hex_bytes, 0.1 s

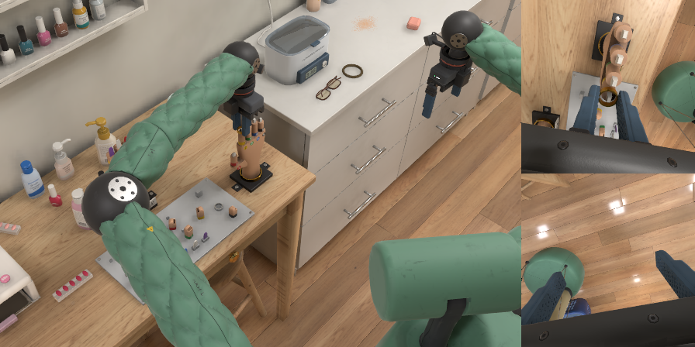R 457 1046 1207, 0 100 0, 73 0 68, 110. L -38 1111 1177, 0 100 -1, 73 0 -69, 22. Base. Camera 1313, 1 74 68, 100 -1 0

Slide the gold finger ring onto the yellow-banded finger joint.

80080080080080080000080480584A800800800FFF800800800
